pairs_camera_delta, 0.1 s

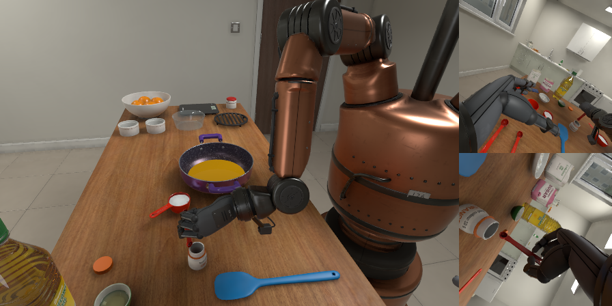R -93 139 508, -79 9 61, -55 36 -76, 4, tips 14 26 91, 16 48 92, 5 37 56, -8 35 50. L 264 183 278, -79 -14 60, 60 -38 70, 81, tips 13 10 103, 18 -89 104, 3 -89 105, -11 -90 102. Camera 501, 2 -87 -49

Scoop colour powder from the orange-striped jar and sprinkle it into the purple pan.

R: position x=+7 y=+1 z=+3 rotation rx=+0.2 ry=-0.3 rz=-1.5 grip=-4 thumb thumb_x=+0 thumb_y=+3 thumb_z=-1 index index_x=+1 index_y=-4 index_z=-2 middle middle_x=+0 middle_y=+0 middle_z=+0 ring ring_x=+0 ring_y=+0 ring_z=+0 | L: position x=+0 y=+0 z=+0
